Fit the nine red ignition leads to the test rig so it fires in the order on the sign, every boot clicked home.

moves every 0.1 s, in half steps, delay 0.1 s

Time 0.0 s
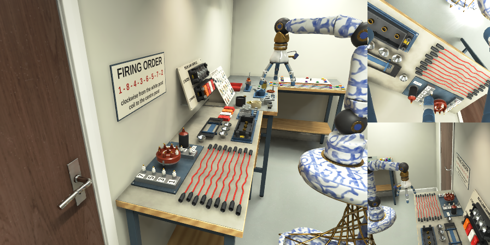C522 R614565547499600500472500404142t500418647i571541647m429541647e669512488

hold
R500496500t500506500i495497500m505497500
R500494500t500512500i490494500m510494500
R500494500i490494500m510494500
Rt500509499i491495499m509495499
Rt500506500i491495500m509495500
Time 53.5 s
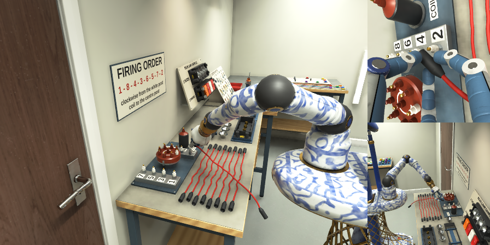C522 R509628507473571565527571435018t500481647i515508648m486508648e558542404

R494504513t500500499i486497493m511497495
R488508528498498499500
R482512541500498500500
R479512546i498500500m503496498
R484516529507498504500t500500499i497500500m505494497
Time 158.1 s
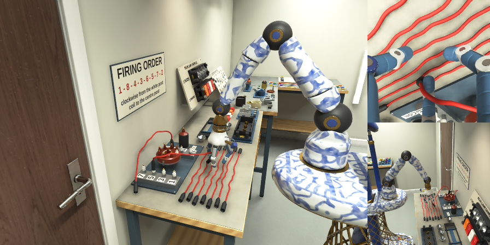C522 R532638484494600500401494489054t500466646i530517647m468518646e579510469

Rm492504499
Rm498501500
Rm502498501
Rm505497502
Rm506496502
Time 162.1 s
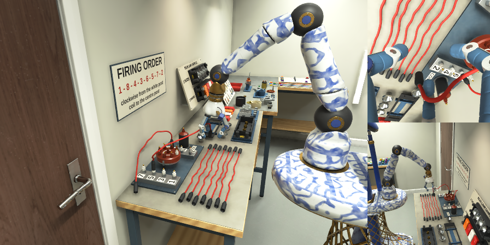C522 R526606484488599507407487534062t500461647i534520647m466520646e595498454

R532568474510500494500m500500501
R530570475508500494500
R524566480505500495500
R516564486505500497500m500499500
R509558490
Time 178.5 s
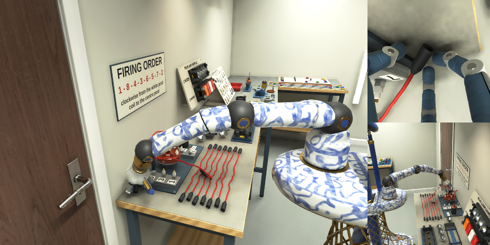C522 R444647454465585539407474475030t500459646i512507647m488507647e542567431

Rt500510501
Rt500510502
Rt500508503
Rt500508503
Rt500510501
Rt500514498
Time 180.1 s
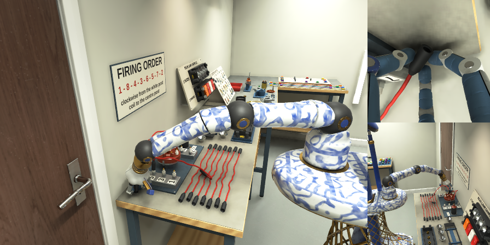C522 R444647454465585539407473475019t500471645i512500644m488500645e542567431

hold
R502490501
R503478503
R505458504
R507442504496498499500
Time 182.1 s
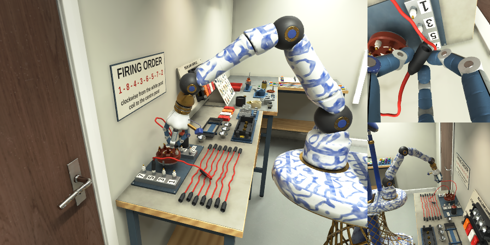C522 R488602457469593516413479455019t500471647i511499644m488499645e578505444

R602510529503474497500
R597516538502474499500
R593520545504472501500
R592524549504470501500
R590526550505470504500
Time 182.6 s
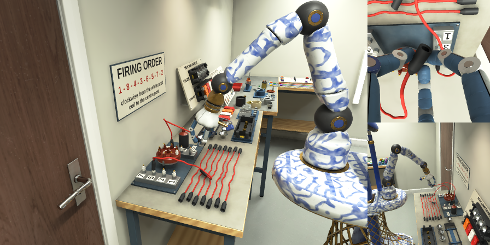C522 R513605466466593512427481434019t500471647i511499644m488499644e597496449

R584530555505470505500
R575536557505472505500
R559540554505474505500e518504547
R548540551504478507500e515510565
R542540551502480507500e524518590
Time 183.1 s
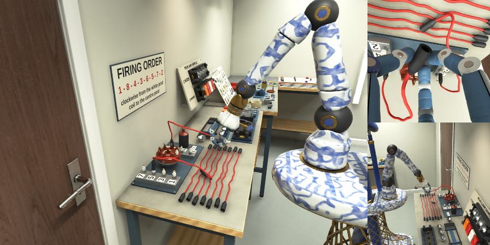C522 R533614479459591506447482417019t500471647i511499644m488499644e607495457

R541542553504480507500e541528618
R540546555504478509500e558544631
R539550553504478514500e569560636
R536558548504480514500e573576631
R531564538507482512500e566586619
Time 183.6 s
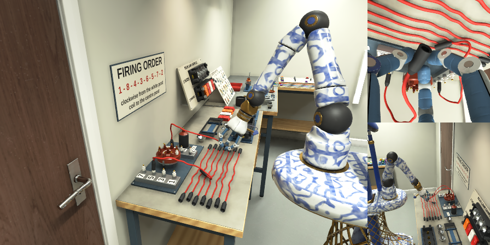C522 R543626492452588501465482408019t500471647i511499644m488499644e618504486

R521568527506484514500e551590598
R514562516505488512500e531578573
R509552511504492507500
R507540506503496503500
R503532503
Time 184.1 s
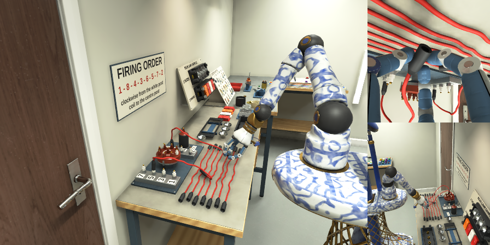C522 R548642498443582497479483404019t500471647i511499644m488499644e629524510

R500524500
R500516500
R500508500e489502501
hold
hold
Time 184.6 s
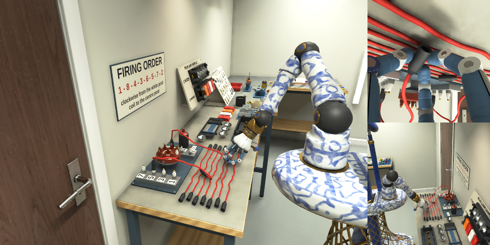C522 R549648499443582497480483403019t500471647i511499644m488499644e629530514

hold
R502500501t500505499i501504502m499504502
R501502502t500501500i500502501m500502501
R501504502t500499500i501500500m499500500
R501506504t500497500i501498499m498498499
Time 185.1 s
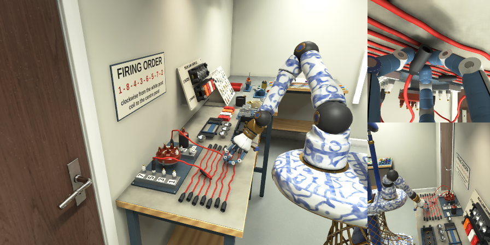C522 R549648499443582498480483403018t500472647i512501645m488502646e628530514

R501504504t500497500i502499499m497498499
R501502504t500497500i503501500m497500500
R501500504t500496500i504502500m495501500
R503496505
R509484505t500497499m496501500
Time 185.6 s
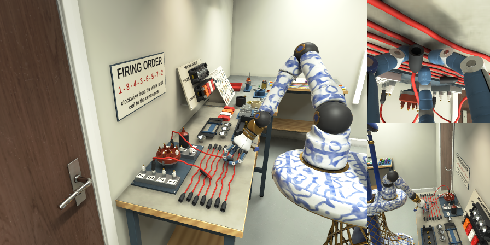C522 R549649500443582497480483403025t500466647i514500644m486501645e628531514

R517470505t500500499m499500500
R524458505t500501500
R526452503499504498500
R516458502493514490500i502502500m499502500
R501470502487524480500t500502500i507508501m494508501
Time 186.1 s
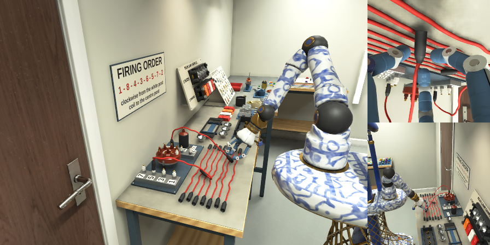C522 R554641501443582498479483404030t500465647i516502644m483502645e634522508

R487478502483534470500t500503500i507510502m493510502
R482482503481540463500t500504500i506509502m494509502
R478482504480544461500t500505500i503506501
R476480506482544462500t500505500e374466402
R475478507482544462500m500502500e396486419
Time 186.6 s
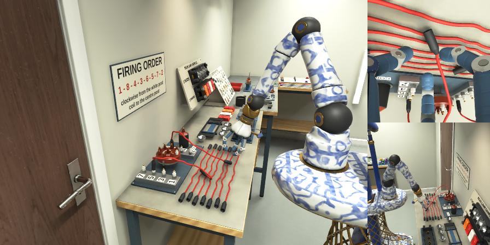C522 R552635502466594499446479418039t500469647i523512646m477512647e610506488

R479482509482544462500
R479486509484546460500m500501500
R479490509489546459500
R479496507497546460500
R480504505503544461500
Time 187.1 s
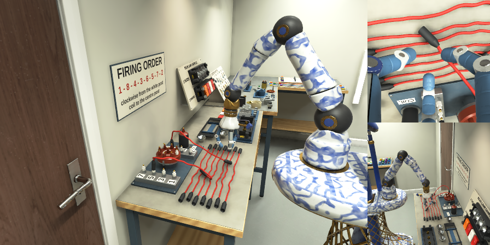C522 R547630503496600492414492450038t500473647i524513646m477514647e588506474

R480510505507544460500
R477510506510544459500
R477510506510544459500
R478510504509546461500
R480512505509546461500
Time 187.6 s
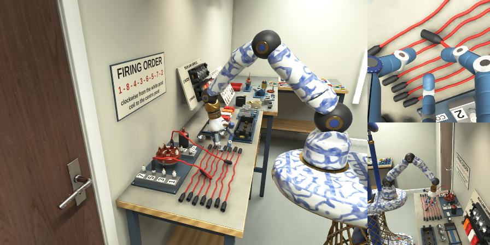C522 R542632505528596492404527488038t500473647i524513646m477514647e569518470

R480512505509542461500
R484510506507534469500
R489508503504526478500
R495504503503514488500
hold
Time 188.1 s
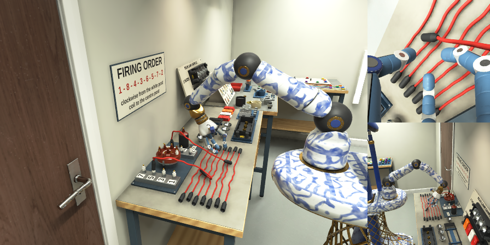C522 R538634506551585484418553522038t500473647i524513646m477514647e556536471

R501500498
hold
Rt500503500i498499500m502499500
R501494496499492502500t500505500i496498500m504498500
R503488490499482502500t500501500i499500500m501499500
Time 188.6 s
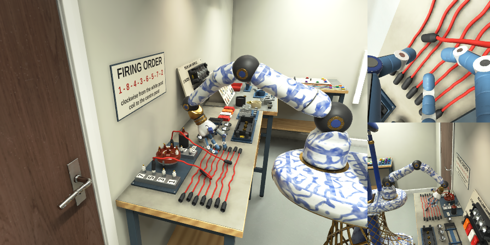C522 R538634506552584484420555524038t500473647i524513646m477513647e555537471

R503484482499468502500t500507497i491496497m509495496
R501484475501458502500t500501500i499500500m501499500
R500488471502452501500t500506498i494496498m507496497
R499496468502450499500t500511496i488493494m513493494
R496506470501450496500t500498501i502501501m498501501
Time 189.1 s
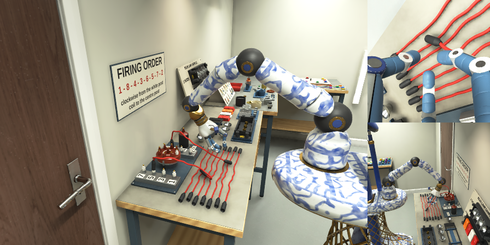C522 R538631502553585500415553500026t500479646i518511645m482510645e557530463

R494512471502452494500t500495502
R496514478502462494500
R496514486501474496500
R498510493
R501504498500496500500
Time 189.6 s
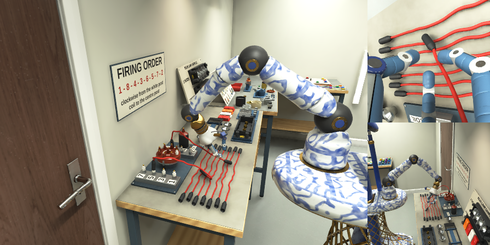C522 R537633496553582520423557470028t500477646i519511646m481511646e556528454

hold
R500500500
R500502500
R506508502
R513518506
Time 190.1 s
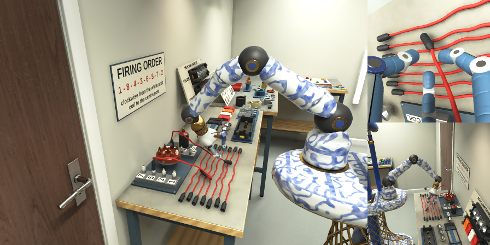C522 R537634496553582521424557469029t500477646i520511646m481511646e556528454

R520530510
R526540512
R528542512500502500500
R524538509
R519528507
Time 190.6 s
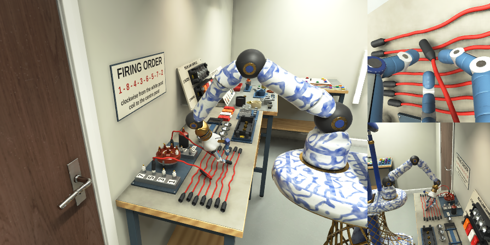C522 R542642498553582521424557469029t500477646i520511646m481511646e554531456

R513520506501500502500
R509512505
R508508502
R504504501
hold
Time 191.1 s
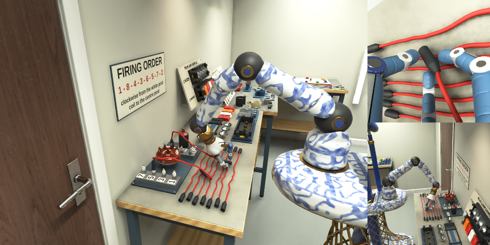C522 R546647499552583521423556470029t500477646i520511646m481511646e553533457

hold
R499502498t500503500i499499500m502499500
R497504495t500505500i497498500m504498500
hold
R498500499t500505500i496498500m504498500
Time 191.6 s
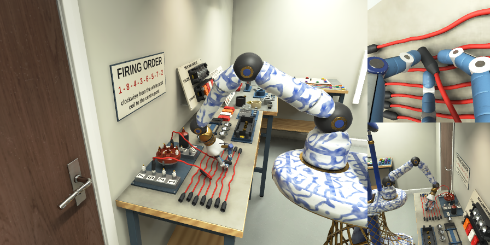C522 R545648499552583521423556470024t500480647i518511646m483510646e553533456

Rt500505500i496498500m504498500
Rt500505500m504498500
Rt500499500i496498500m504498500
Rt500502499i499499499m501499499
Rt500513493i485491491m514491491
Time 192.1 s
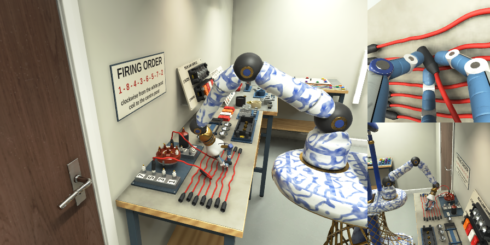C522 R545648499552583521423556470017t500483647i515509647m487508647e553533456

Rt500525486i473485480m527485480
Rt500531479i465480470m534481469
Rt500529481i466481472m533481471
hold
Rt500527482m533482472
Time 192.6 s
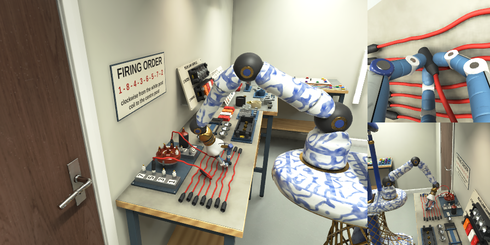C522 R545648499552583521423556470011t500488645i513507645m488506645e553533456

Ri467481472
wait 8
Rm534483472
hold
hold
hold
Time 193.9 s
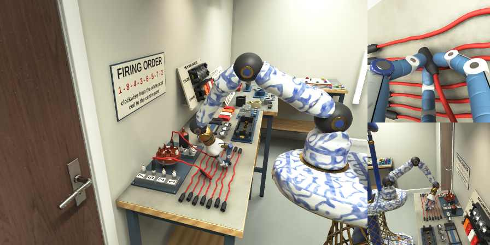C522 R545648499552583521423556470011t500488645i513507645m488506645e553533456

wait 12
Rm534484471
hold
R500500500
R500492500
R498482499499500502500
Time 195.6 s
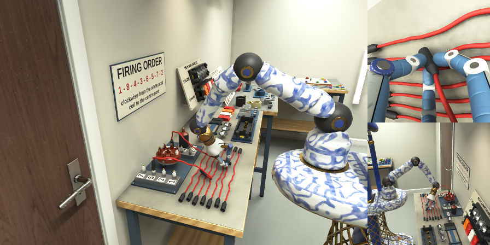C522 R545648499552583521423556470011t500488645i513507645m489507645e553533456

R494464500500502506500t500526483i466482471
R483448501501506511500
R462436502503512518500
R441434502504516524500
R420436502504518528500
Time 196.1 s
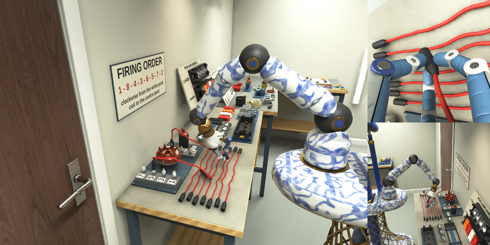C522 R541638499546586520418550474011t500488645i513508645m489507645e558526456

R408442503504520530500
R402444501503522532500
R402444501501522532500
R404444502499520531500
R403444504499520531500
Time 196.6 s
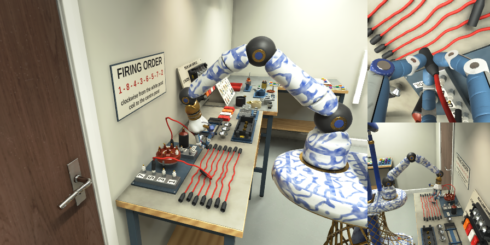C522 R518622499525595516404527492011t500488645i513508645m489507645e562521456

R403444504499522531500
R402444501498522530500
R404446502495522532500
R403448504495522532500
R405450504495522532500
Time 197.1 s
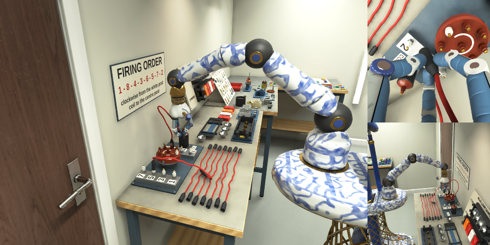C522 R492608499502599512401501511011t500488645i513508645m489507645e561523459

R412464502494520529500
R427492502495518526500
R443522504495514519500
R463554504497508512500
R480568505498504506500
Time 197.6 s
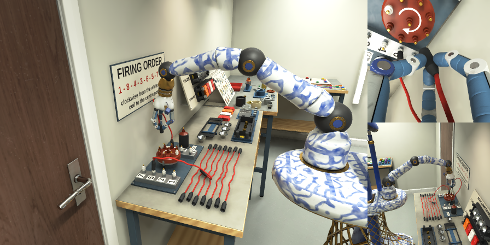C522 R471602500481598509406479528011t500488645i513508645m489507645e556531462

R491560502e487522496
R496538501
R500518500
hold
hold
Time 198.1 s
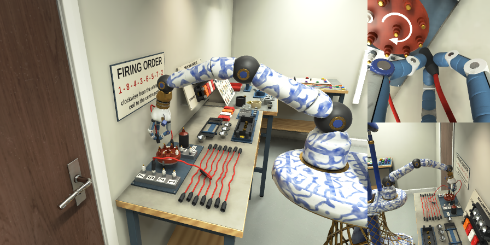C522 R467614501479597508407477529011t500488645i513508645m489507645e553536463

R500500500
R499504502501500502500
R503512503502500507500
R505520504504500509500
R505524504502500509500
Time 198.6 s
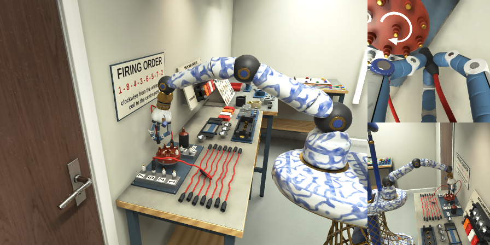C522 R468615501477597509408475529011t500488645i513508645m489507645e553535462

R504524501
R504520499498500493500
R504516499494500484500
R502514499492500477500
R504512499492500477500
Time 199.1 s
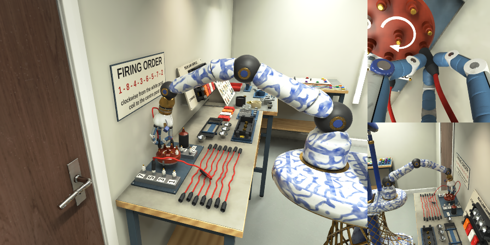C522 R469620501478597508407477529011t500488645i513508645m489507645e552537463

R506510500494498484500t500524484i466481471m534483471
hold
hold
R509518498
R509528496
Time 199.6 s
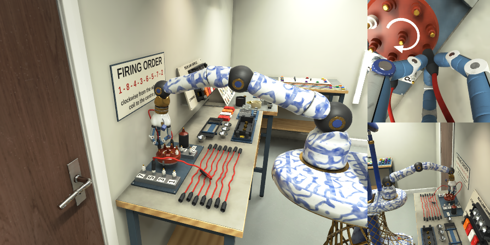C522 R469621501487599505405487529010t500490644i513509645m489508644e549545466

R509536496
R507540498t500524483i467480473m531480473
R506540500
hold
hold
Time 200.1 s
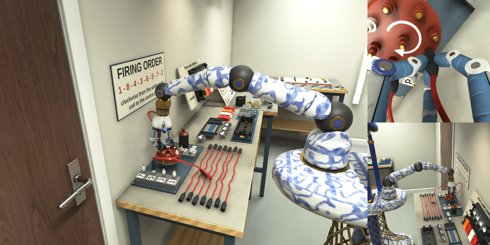C522 R469623501487599505405486529009t500491644i513509644m490508644e549545466

R502520499t500520487i471482479m527482479
R502510499t500517490i474484483m524484483
R501502498t500515491i477485485m522485485
R501494498t500514492i478487487m520487487
R501494498t500514492i480488488m519488488
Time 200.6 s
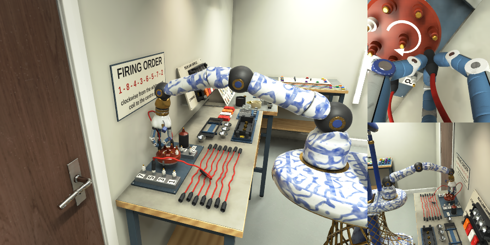C522 R469623501488599504405487529010t500489645i514508645m489508644e549546466

Rt500514492i480489489m518489489
Rt500513492i481490489
R502496499i482490489m517490489
Rt500510494i486492492m513492492
Rt500503498i495497498m505497498
Rt500499500i501500500m499500500
Rt500499500i501501500m499501500
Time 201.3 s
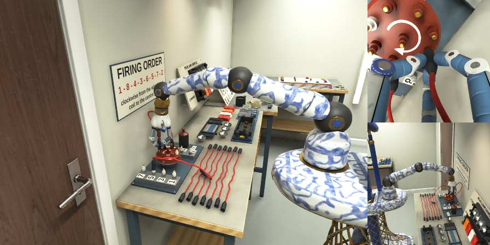C522 R469622501489599504405488529012t500488645i514508646m488508645e549546466

Rt500498500i501501500m499501500
Rt500498500i501501499m499501499
Rt500493500i505502500m496502500
Rt500492500i505503500m494503500
Rt500493501i504502501m494502501
Ri501501501m497501501
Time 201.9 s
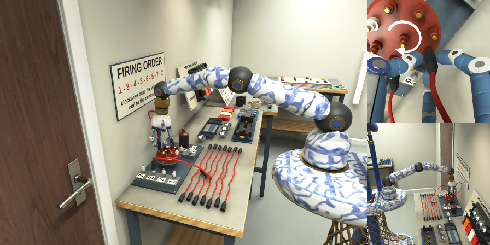C522 R469622501489599504405488529024t500481646i519511646m484510645e549546466

hold
hold
R500498500
R502492501
R504482499
R511464497
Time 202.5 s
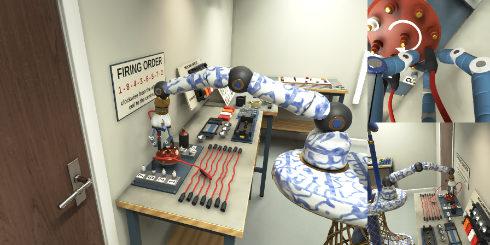C522 R469621501489599504405488529029t500478646i520512647m480512646e549546466

R521448493
R537436488
R551434483
R564448481497494497500
R571472478491486495500
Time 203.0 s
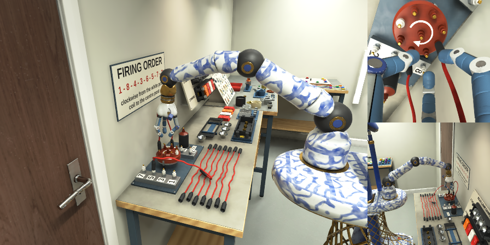C522 R478607498488599504405487529029t500478646i520512647m480512646e556531462

R574506480486474492500
R576536480480466490500
R575560478474460490500
R573570477471456492500
R573574479471456494500
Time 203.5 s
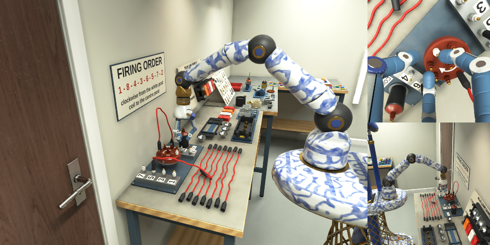C522 R498614492496599486400496503029t500478646i520512647m481512646e565520465

R566576479470458496500e498524543
R553574482473462499500
R538568484478470498500
R522550488485480500500
R513534491492490500500
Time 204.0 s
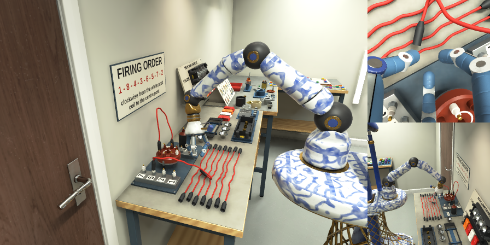C522 R512633486507594465404497471029t500478646i520512647m481512646e565526476

R504518495
hold
R500500500500500500500
hold
Rt500492500i496497501m504497501
hold
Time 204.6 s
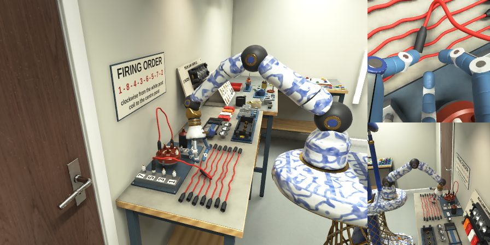C522 R513636485508593463405496468029t500478646i520512647m481512646e564529478

Rt500492500
Rt500491500i495497500m505497500
Rt500490500i495497499m505497499
Ri494497499m505497499
hold
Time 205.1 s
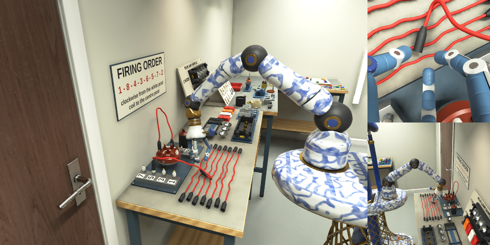C522 R513636485508593463405496468029t500465647i514508647m486508647e564529478

hold
hold
hold
R501512496
R505526491502498501500
R506542485
